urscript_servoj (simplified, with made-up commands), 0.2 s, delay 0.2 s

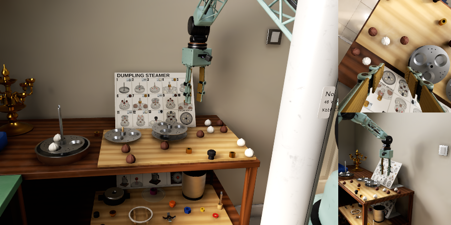R joints -3 56 66 1 58 -23, 1009 56 178, -1 1 -100, -43 90 1, 60. Torso joints 155. Camera -272 401 546, 93 -16 -32, -16 -99 3
servoj([-0.0542, 0.9760, 1.1588, 0.0098, 1.0200, -0.3986])
rq_move(168)
set_torso([0.155])

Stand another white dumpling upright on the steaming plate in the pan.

servoj([0.0217, 1.0855, 0.9830, -0.0012, 1.0691, -0.5289])
